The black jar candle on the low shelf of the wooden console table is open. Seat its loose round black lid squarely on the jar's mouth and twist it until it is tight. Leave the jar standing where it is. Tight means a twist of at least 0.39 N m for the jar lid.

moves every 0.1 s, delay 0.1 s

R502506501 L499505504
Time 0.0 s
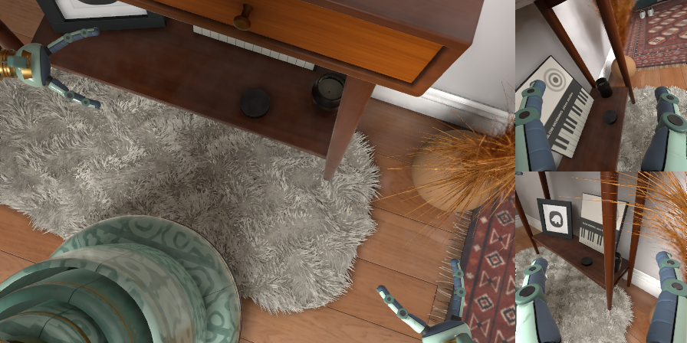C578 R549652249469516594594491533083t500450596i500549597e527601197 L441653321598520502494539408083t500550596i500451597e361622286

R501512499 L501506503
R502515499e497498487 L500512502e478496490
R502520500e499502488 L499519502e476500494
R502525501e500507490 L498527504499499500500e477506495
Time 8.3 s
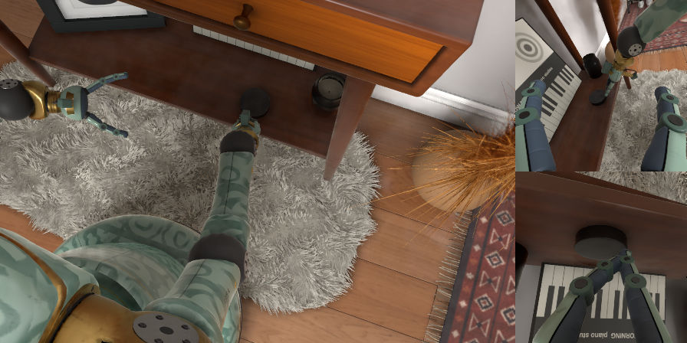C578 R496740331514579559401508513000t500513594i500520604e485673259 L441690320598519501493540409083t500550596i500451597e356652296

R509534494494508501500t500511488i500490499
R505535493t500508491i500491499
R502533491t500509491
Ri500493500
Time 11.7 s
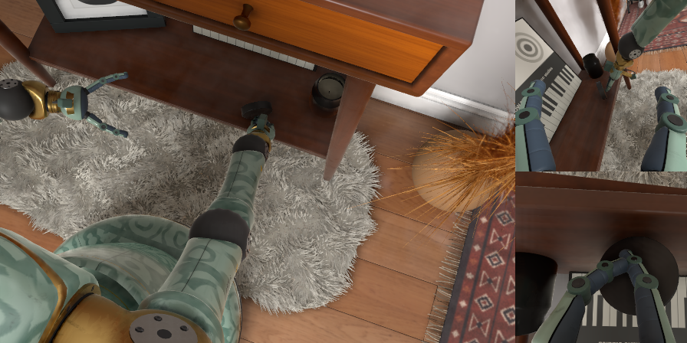C578 R504744330521578559403507525000t500516589i500521603e487669267 L441690320598519501493540409083t500550596i500451597e356652296

R502532488i500493499
Ri500494499
hold
hold
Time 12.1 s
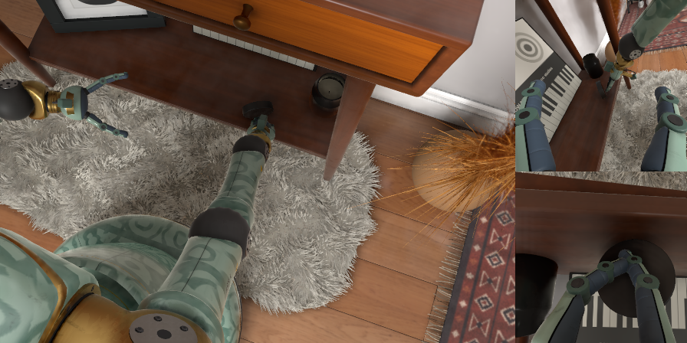C578 R504745330521578559403507525000t500516589i500520603e487669268 L441690320598519501493540409083t500550596i500451597e356652296

hold
hold
R504531488493501500500
R506530488e504511475
R506530489493502500500e508510475
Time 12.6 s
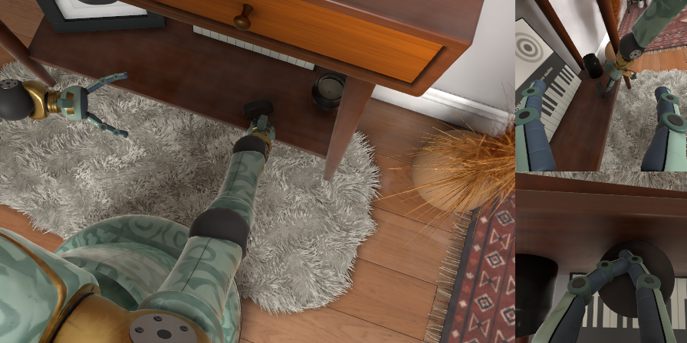C578 R504745329521578559403507525000t500516589i500520603e487669268 L441690320598519501493540409083t500550596i500451597e356652296

R506530489493502499500e509510475
R509530487i500494500e511510475
R512529487493503499500e514509474
R513525483494505500500e518513462
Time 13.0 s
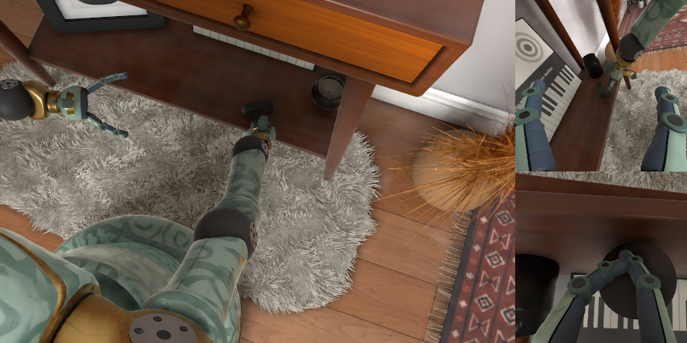C578 R505745329522578558404508525000t500516589i500520603e489669268 L441690320598519501493540409083t500550596i500451597e356652296

R512521478496507502500i500491499
R509517479500515510500i500493499
R507514484504524518500i500494499
R505511488506527522500
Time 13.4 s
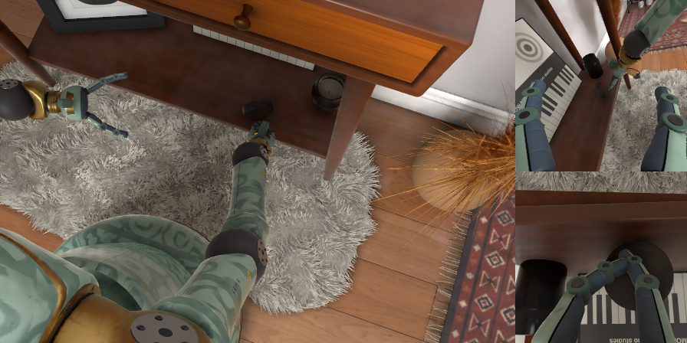C578 R504744326521578559406498535000t500516589i500520603e492672259 L441690320598519501493540409083t500550596i500451597e356652296

R503509490506528524500t500503497
R500507492506528525500t500504497i500494500
R499505494507527525500
R498504495507526525500
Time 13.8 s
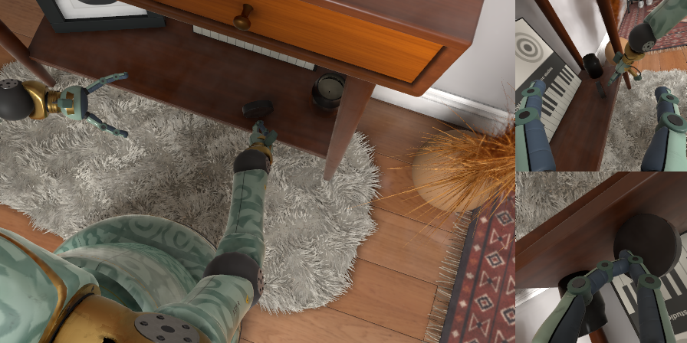C578 R504742324519576562430466562000t500516589i500520603e490674251 L441690320598519501493540409083t500550596i500451597e356652296

R497502497507526525500
R496501499507526526500
R496500500507526526500i500491499e486505470
R496498501507525526500i500493499e492504471
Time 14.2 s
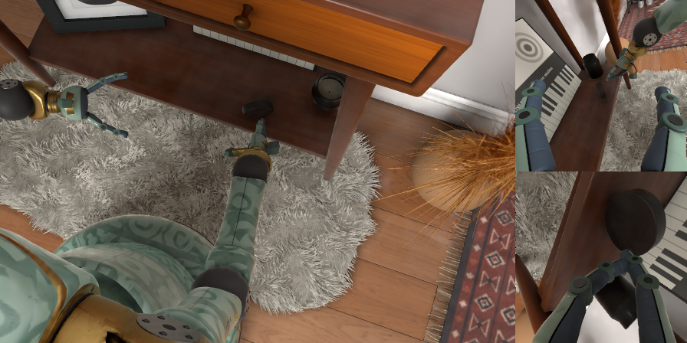C578 R502738322516574566476438575000t500516589i500521603e486676246 L441690320598519501493540409083t500550596i500451597e356652296

R495498501507525526500e496503471
R495498503507525527500e496502473
R495498504506524528500t500503497i500494500e496502474
R495498504506524528500t500502497e495502475
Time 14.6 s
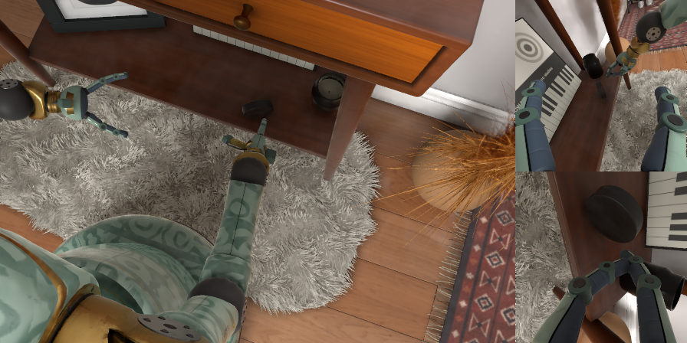C578 R500735322513571569537432563000t500517589i500521603e485677243 L441690320598519501493540409083t500550596i500451597e356652296

R496497505506525528500t500503497e495501476
R497498506506525528500i500491498e495501479
R497500507505523527500i500494499e494501481
R498502506503514518500t500503497
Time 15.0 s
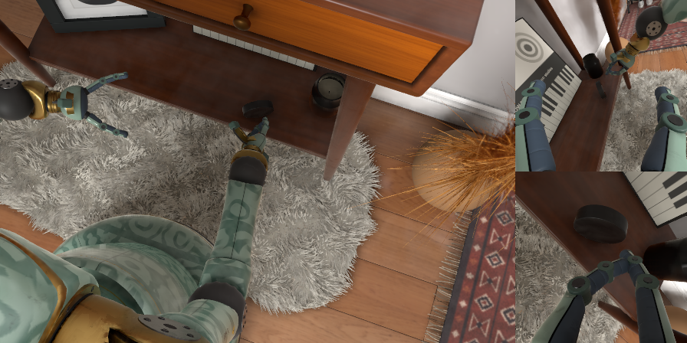C578 R498731323510569572581452535000t500516589i500520603e485677242 L441690320598519501493540409083t500550596i500451597e356652296

R500503504501505507500
hold
hold
hold
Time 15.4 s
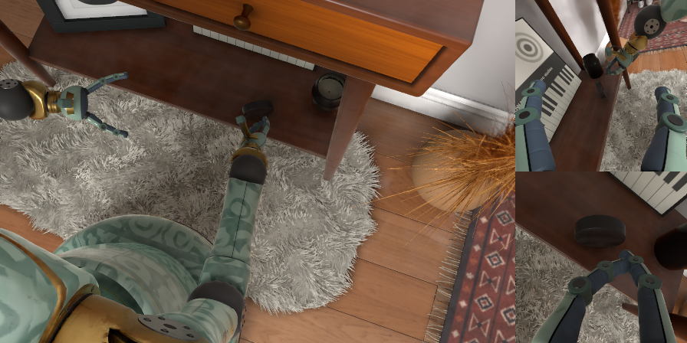C578 R498730324508568573591465522000t500516589i500520603e485677242 L441690320598519501493540409083t500550596i500451597e356652296

hold
R499505502i500494500
R499503501
R499503501
hold
Rt500503497
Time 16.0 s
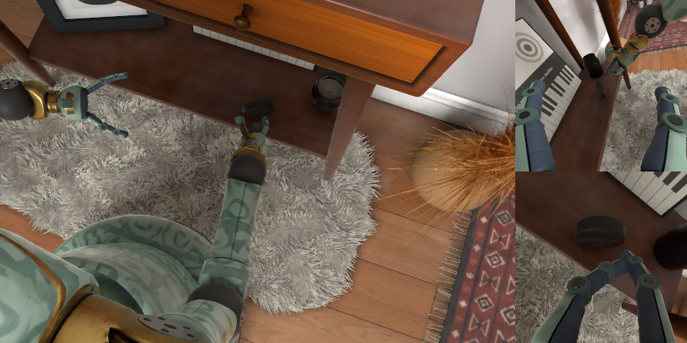C578 R497730324508568573591465522000t500516589i500521603e484677241 L441690320598519501493540409083t500550596i500451597e356652296

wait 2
Rt500496502i500499500
Rt500480511i500513500
Rt500458514i500527495
Rt500442505i500531492
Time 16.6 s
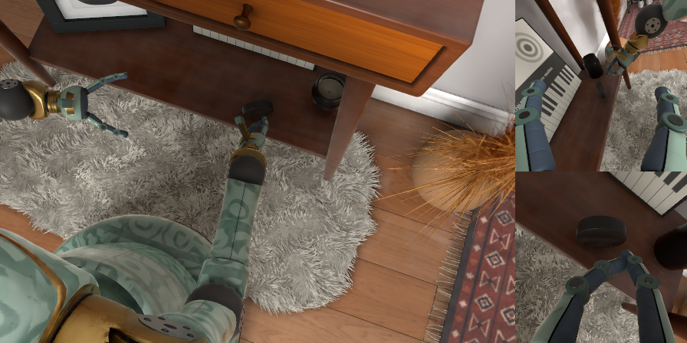C578 R497730324508568573591465522002t500510593i500523603e484677241 L441690320598519501493540409083t500550596i500451597e356652296

Rt500450495i500521492
Ri500511495
Rt500488496
Ri500503499
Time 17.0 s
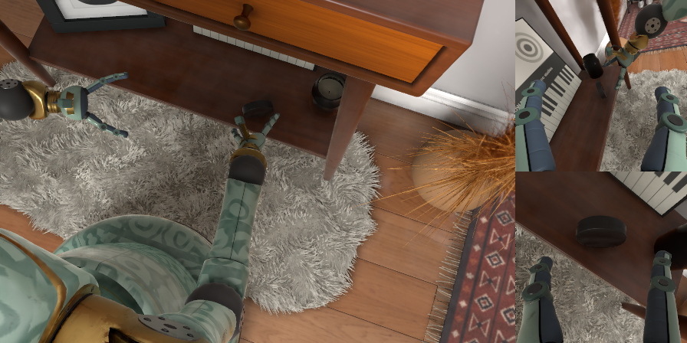C578 R497730324508568573591465522083t500451597i500549598e484677241 L441690320598519501493540409083t500550596i500451597e356652296

Rt500504501i500499499 L501503502
Rt500506502i500495501
Rt500506502i500493502
hold
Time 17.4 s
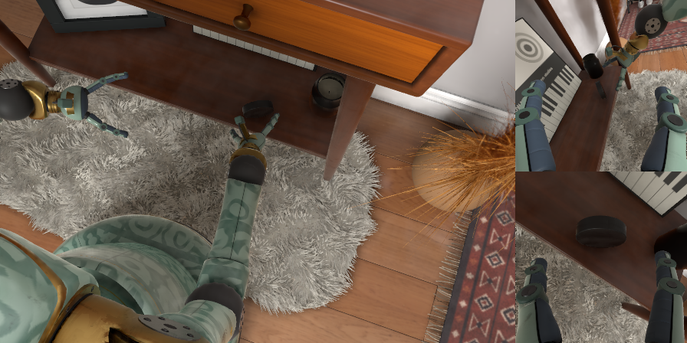C578 R497730324508568573591465522083t500450597i500548598e484677241 L442690320598519501493540409083t500550596i500451597e356652296

Ri500497501
Rt500502501i500496501
Rt500516503i500475502e501501479
Rt500504501i500494501e511499479
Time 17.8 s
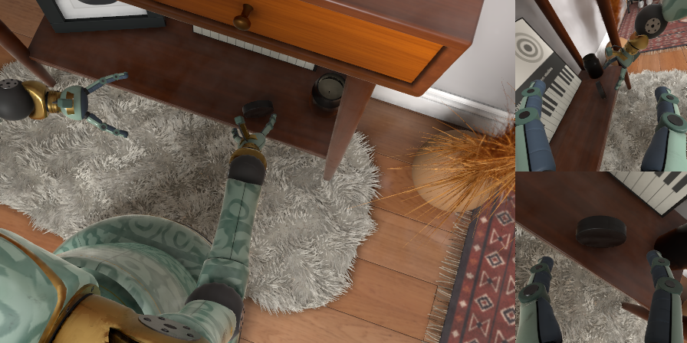C578 R497730324508568573591465522075t500456599i500541600e484677241 L442690320598519501493540409083t500550596i500451597e356652296

Rt500518501i500473498e518498479
Rt500491496i500516496e520497481
Rt500504499i500494498e521496482
Rt500486496i500522496e521495483
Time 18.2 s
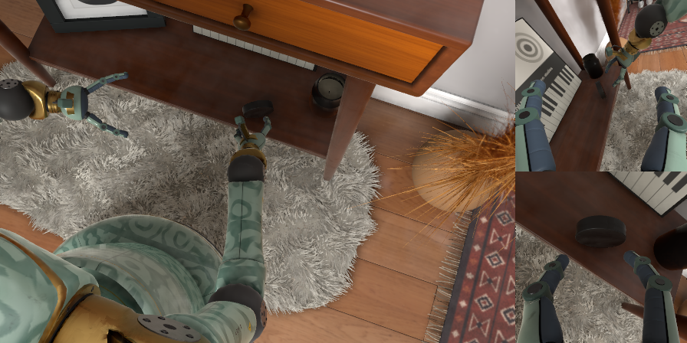C578 R497730324509568573591465522045t500468600i500524601e492676241 L442690320598519501493540409083t500550596i500451597e356652296

Re522495485
Ri500516497e520495485
hold
hold
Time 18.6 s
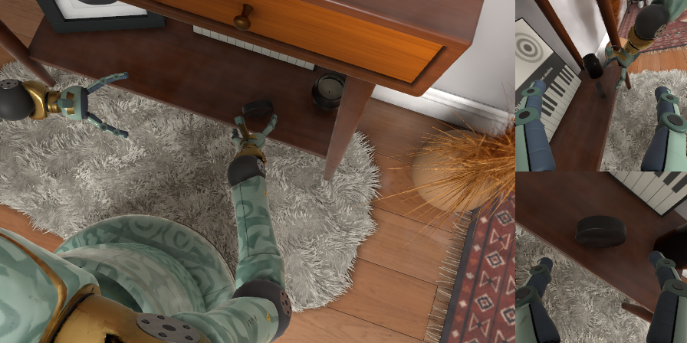C578 R497730324508568573591465523079t500454596i500544598e500673243 L442690320598519501493540409083t500550596i500451597e356652296

hold
hold
R501506503
R500511508499502502500
R501518513498504503500
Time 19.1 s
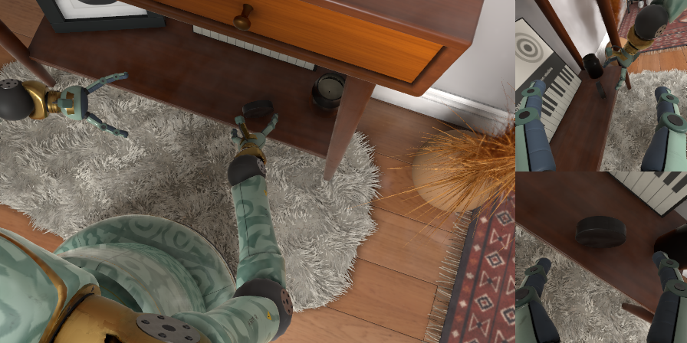C578 R497730324508568573591465522082t500454596i500546597e501673243 L442690320598519501493540409083t500550596i500451597e356652296

R504525516497505504500
R506531516496506504500
R508534511495505502500
R510536504494503500500
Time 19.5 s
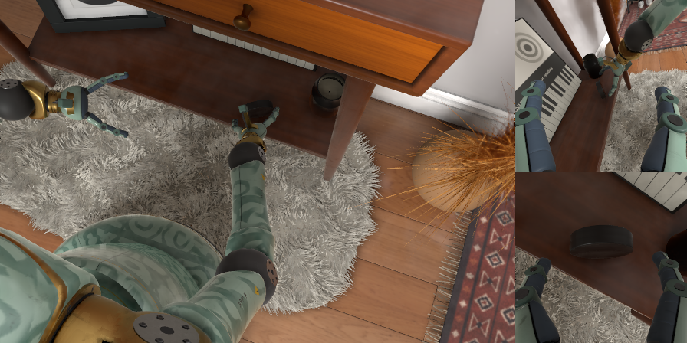C578 R498737331510570571594471516082t500454596i500546597e496673253 L442690320598519501493540409083t500550596i500451597e356652296

R511536498493502499500
R512535494
R512532491
hold
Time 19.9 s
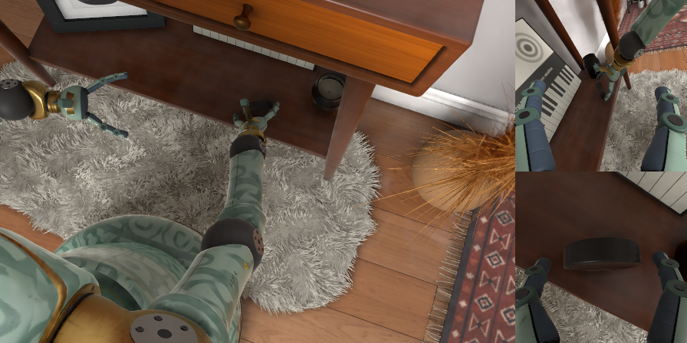C578 R498740335510570571594471516082t500454596i500546597e491670264 L442690320598519501493540409083t500550596i500451597e356652296

R512530487
hold
Rt500504501i500496500
Rt500507500
Ri500496500
Ri500496500
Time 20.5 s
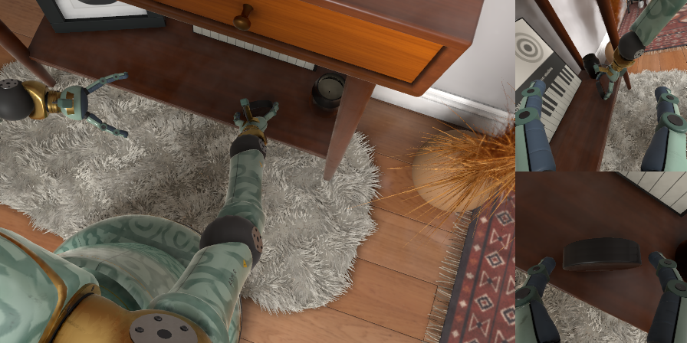C578 R498740335510570571594471516073t500459597i500543597e490670265 L442690320598519501493540409083t500550596i500451597e356652296

Rt500502500i500496500
Ri500496499
Rt500497500i500496500
Ri500496500
Ri500495500
hold
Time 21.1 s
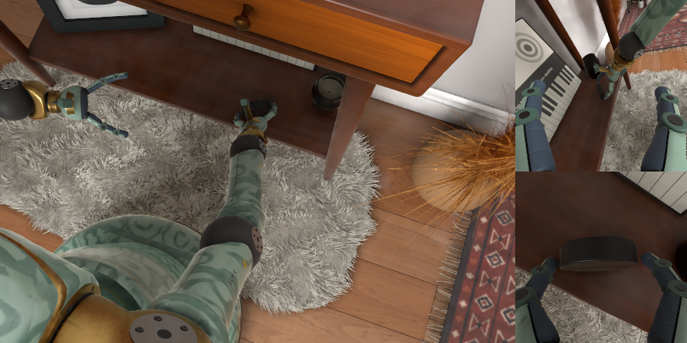C578 R498740335510570571594471516066t500460596i500537597e490670265 L442690320598519501493540409083t500550596i500451597e356652296

Ri500495500
Ri500495500
Rt500501500i500499500
Rt500508501i500492500
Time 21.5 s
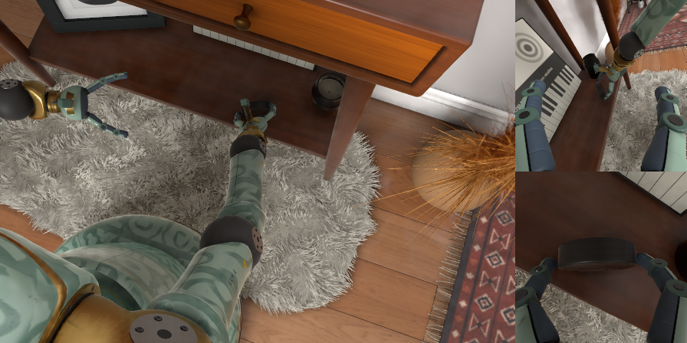C578 R498740335510570571594471516063t500458596i500532597e490670265 L442690320598519501493540409083t500550596i500451597e356652296

Rt500515501i500483498
Rt500521500i500473495
Ri500472494
Rt500521498i500471493
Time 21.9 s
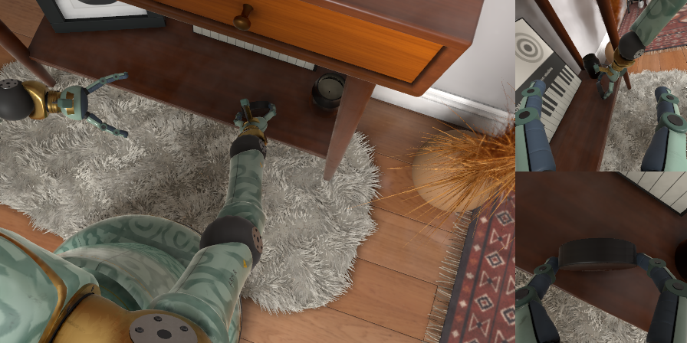C578 R498740335510570571594471516058t500462597i500531597e491670265 L442690320598519501493540409083t500550596i500451597e356652296

hold
hold
Rt500520499
R510528490493502499500
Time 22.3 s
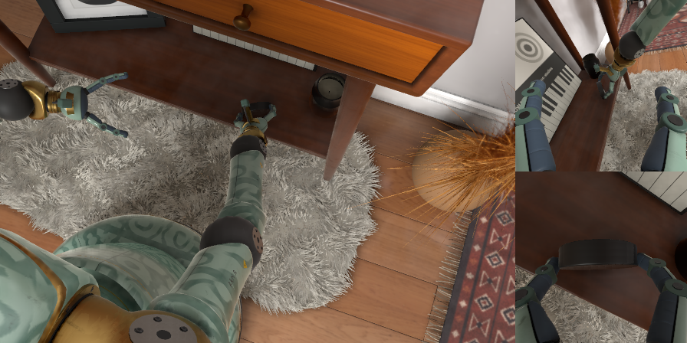C578 R498740335510570571594471516058t500462596i500531597e491670265 L441690320598519501493540409083t500550596i500451597e356652296

hold
hold
R511529489
hold
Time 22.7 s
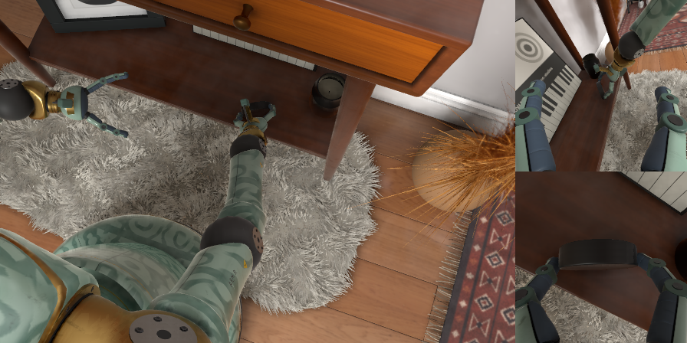C578 R498740335510570571594471516057t500463596i500531597e491670265 L442690320598519501493540409083t500550596i500451597e356652296

hold
R510526490
R510523491
R510519492495502499500
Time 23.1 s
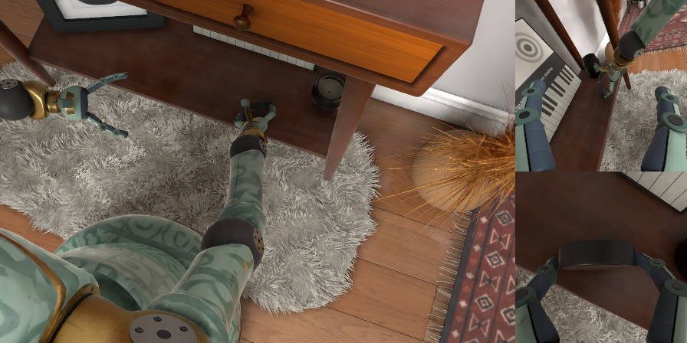C578 R498740335510570570594471516057t500463596i500530597e491670264 L442690320598519501493540409083t500550596i500451597e356652296

R509517492
R509516492
R508517492495501499500t500521497i500473492
R508519492
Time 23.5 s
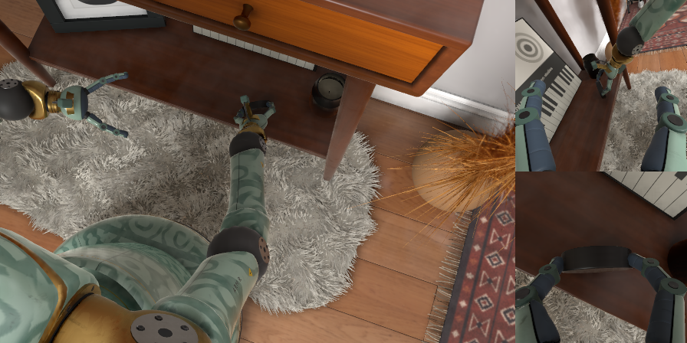C578 R498737335510570571594471515049t500466597i500525596e493671261 L442690320598519501493540409083t500550596i500451597e356652296

hold
Ri500479493
Rt500508499i500487497
Rt500504500i500491499
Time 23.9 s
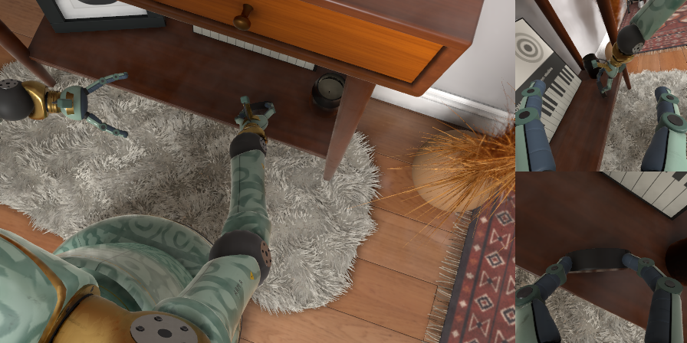C578 R499736335510570571594470515039t500472596i500522596e494671260 L441690320598519501493540409083t500550596i500451597e356652296

Rt500501500i500496500
Rt500499500i500500499
R507521495t500497500i500502500
Rt500495500i500504500
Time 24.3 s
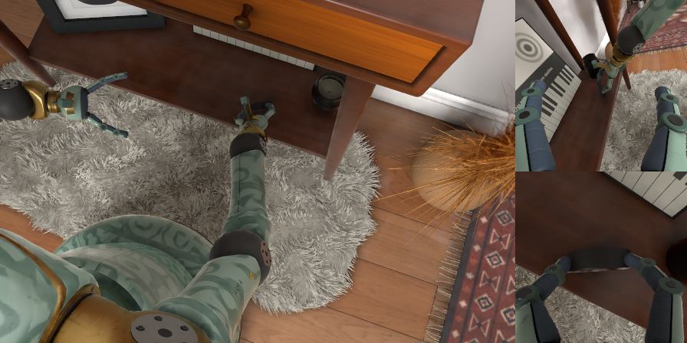C578 R498737335510570571594470516042t500470596i500523596e494671260 L442690320598519501493540409083t500550596i500451597e356652296

Rt500484500i500520500
Rt500484500i500526499
Ri500518500
Rt500496500
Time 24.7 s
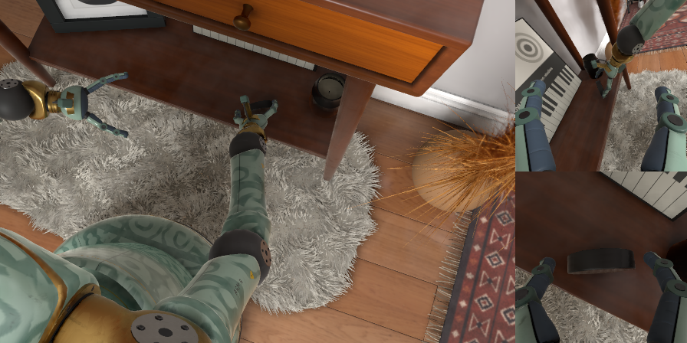C578 R498736335510570571594470516078t500455596i500544597e493671260 L442690320598519501493540409083t500550596i500451597e356652296

hold
Ri500499500
hold
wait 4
R508522494
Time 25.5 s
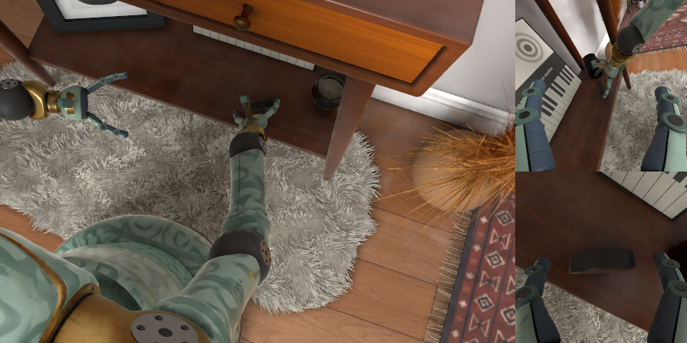C578 R498736335510570571594470516082t500453596i500546597e493671260 L442690320598519501493540409083t500550596i500451597e356652296

hold
R508522493
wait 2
R513531490491501497500
R517540488488501495500
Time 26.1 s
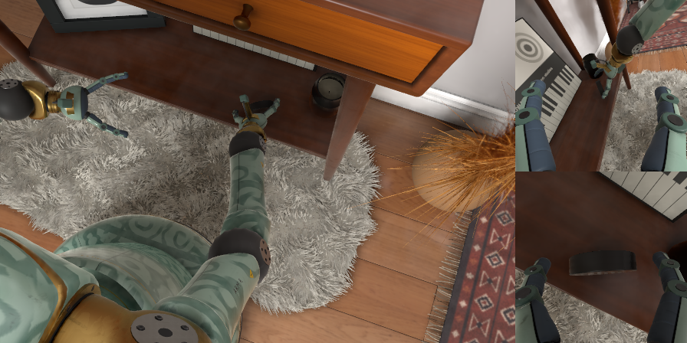C578 R498736336510570571594470516082t500453596i500546597e493671260 L442690320598519501493540409083t500550596i500451597e356652296

R517542487488501496500
R516540486
R515536486
R514533486
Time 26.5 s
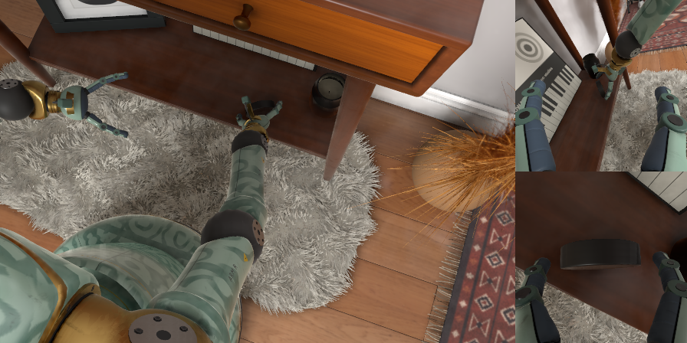C578 R500741335512573567593468519082t500453596i500546597e491668267 L442690320598519501493540409083t500550596i500451597e356652296

hold
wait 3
R513532487
R513533488
hold
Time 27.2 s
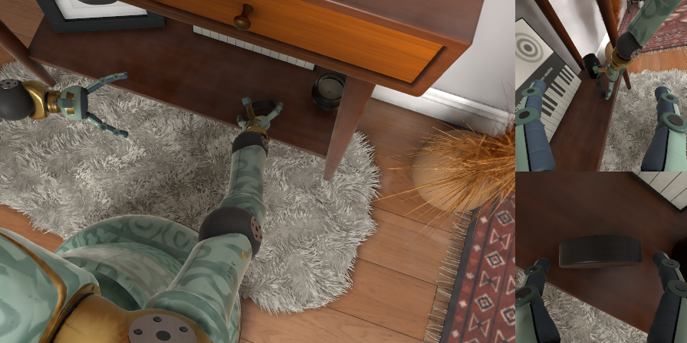C578 R500741335512573567593468519082t500453596i500546597e490668268 L442690320598519501493540409083t500550596i500451597e356652296

R513532488
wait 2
Rt500505500i500495500
hold
Rt500505500i500495500
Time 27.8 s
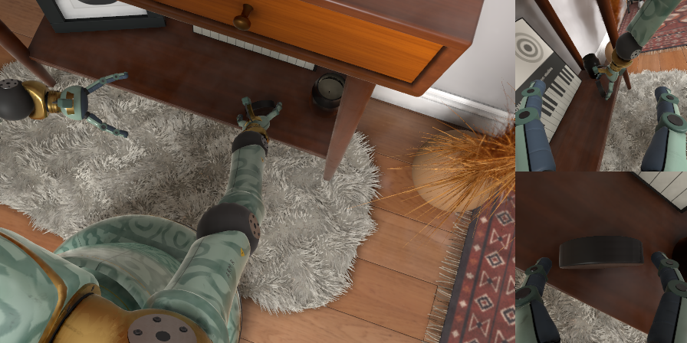C578 R500742335512573567593468519080t500454597i500545597e490668269 L442690320598519501493540409083t500550596i500451597e356652296

R513532488t500503500i500496500
Rt500503500i500495500
Ri500495500
R512532488t500503500i500495500
Rt500503500i500495500
